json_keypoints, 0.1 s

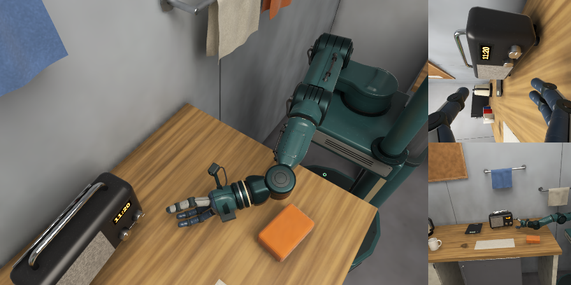R 247 638 97, 61 78 -15, 3 -22 -98, 80, tips 0 -48 122, 10 47 123, -10 46 123. Camera 9 811 714, 38 -48 -79, -80 -60 -1
{"arm": {"points": [173.4, 545.2, 115.0, 245.2, 649.2, 145.2, 248.3, 627.6, 48.1], "thumb": [0.0, -47.7, 122.1], "index": [9.7, 46.6, 122.9], "middle": [-9.7, 46.0, 123.4]}}

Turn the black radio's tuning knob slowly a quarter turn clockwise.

{"done": true}
